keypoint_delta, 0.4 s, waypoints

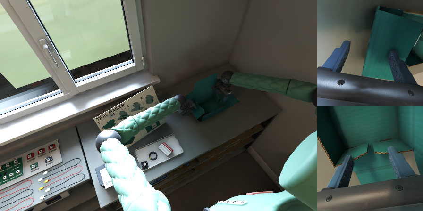R 413 1101 873, 0 100 0, -46 0 89, 63. L 186 1105 756, 44 87 23, 77 -50 39, 70. Base. Camera 1180, -3 80 59, 100 4 0

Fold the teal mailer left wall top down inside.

R500508499503499494499499502 L535506517504497502496501499 B500500500
